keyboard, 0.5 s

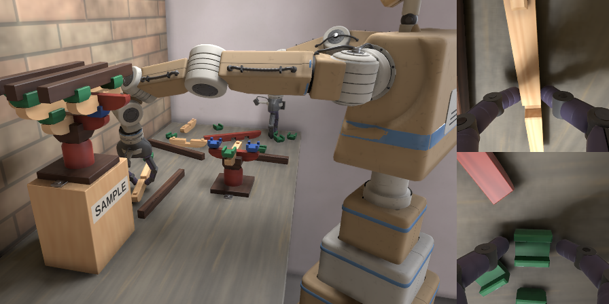R 188 469 1386, 0 100 0, 32 0 95, 45, tips 0 -31 146, 0 30 146. L -249 459 919, 1 97 26, -100 1 1, 17, tips 0 15 146, 0 -18 147. Base. Camera 487, 0 37 93, 100 -1 0

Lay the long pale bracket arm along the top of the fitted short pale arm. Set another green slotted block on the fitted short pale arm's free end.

R> x24 thumb 0 14 -1 index 0 -11 1 L> r8 x17 thumb 0 -25 -15 index 0 37 -23
